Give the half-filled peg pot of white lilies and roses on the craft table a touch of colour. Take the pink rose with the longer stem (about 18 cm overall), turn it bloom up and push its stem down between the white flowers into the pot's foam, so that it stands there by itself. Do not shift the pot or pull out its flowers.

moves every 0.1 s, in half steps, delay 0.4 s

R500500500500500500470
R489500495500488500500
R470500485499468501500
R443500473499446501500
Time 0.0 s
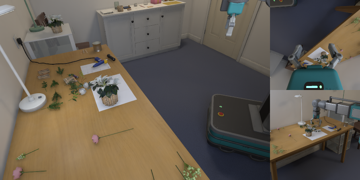C538 R579551395500600500462500408070e599502409

R421500464500424503500
R409500460502412504500
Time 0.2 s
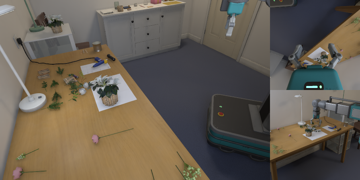C538 R578551395500600500463500407067e599502409

R406500460500408506500
R404500461500408506500
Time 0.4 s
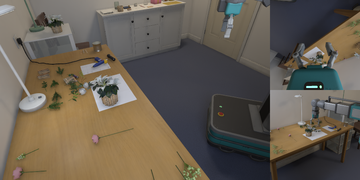C538 R574551393499600500478500402053e597502408

R406500463502408504500
R406500463502406504500
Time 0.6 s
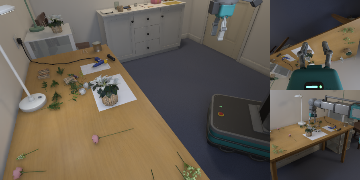C538 R565551388498600500509500400040e589502404

R406500463503406506500
R406498465503408506500
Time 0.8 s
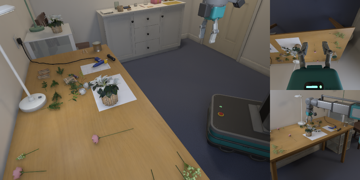C538 R554551384497600499542500409040e579502399

R404498467504408507500
R403500468503408508500
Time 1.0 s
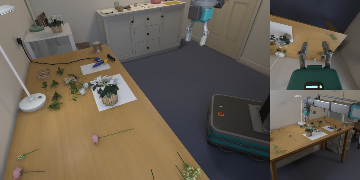C538 R543551380496600498571502429040e569502395

R403500468504408507500
R402500470504408507500
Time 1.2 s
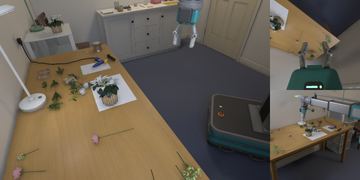C538 R533551376495600498591504458040e559502391

R402498470506408508500
R402498473507408510500
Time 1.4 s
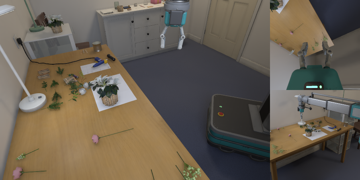C538 R522551373493600497599506492040e550502388

R402498473509408508500
R400498474509408508500
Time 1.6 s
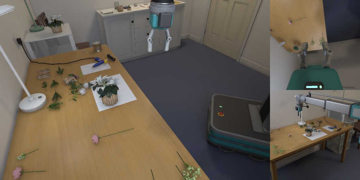C538 R511551369492600497596508526040e540502384

R399498475509408508500
R400498477509408508500
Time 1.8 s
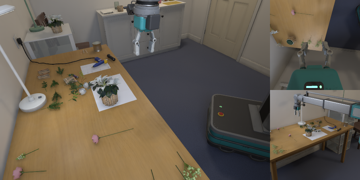C538 R500551366491599496581510558040e530502381

R400498477510408510500
R413498481509420508500
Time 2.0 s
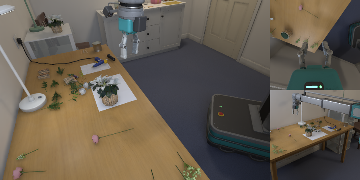C538 R489551363489599496556509582040e520502378

R433498486507440507500
R460498492504464504500
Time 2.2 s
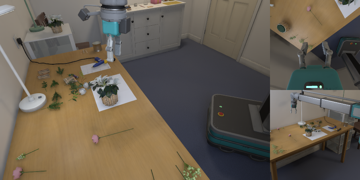C538 R478551361488599495524508597040e509502375

R486498497501484501500
hold
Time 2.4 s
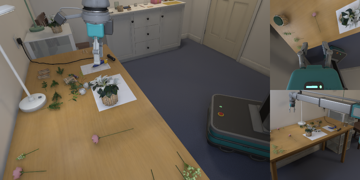C538 R467551358487599495491504599040e499502373

R503498500
hold
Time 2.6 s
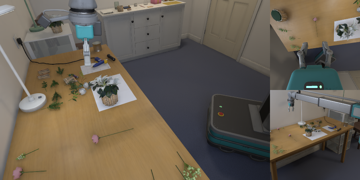C538 R461551357486599494472501596040e491502371

R501502499
R500508500
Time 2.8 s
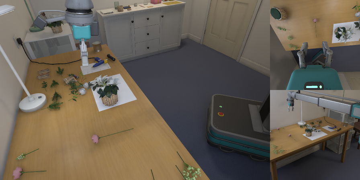C538 R460551357486599494468501595040e489502371

R500516500e501518499
R500526500e501526499
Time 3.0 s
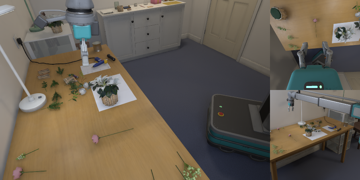C538 R460551357486599494468501595040e490502371

R500534500e501534499
R500542500e500540497
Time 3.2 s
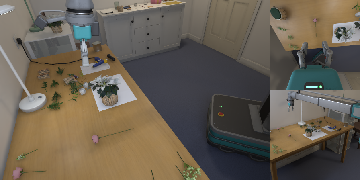C538 R460551357486599494468501595040e490503371

R500550500e499544499
R500556500e497544497
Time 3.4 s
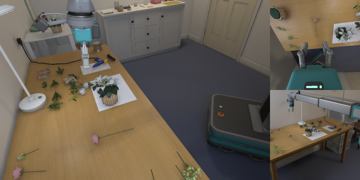C538 R460553357486599494468501595040e490504371

R500556500e499544499
R500556500e500542497
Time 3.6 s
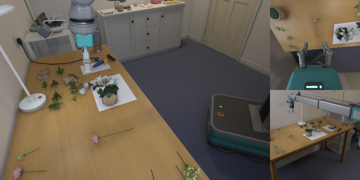C538 R460557357486599494468501595040e490508371

R500554500e501544499
R500556500e501544499
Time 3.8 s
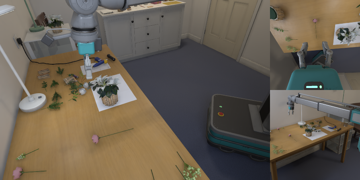C538 R460562357486599494468501595040e490513371

R500556500e501542499
R501556501e501544499
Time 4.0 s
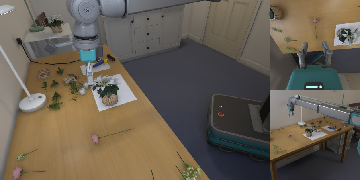C538 R460567357486599494468501595040e489518371

R501556501e501544499
R500556500e501544499
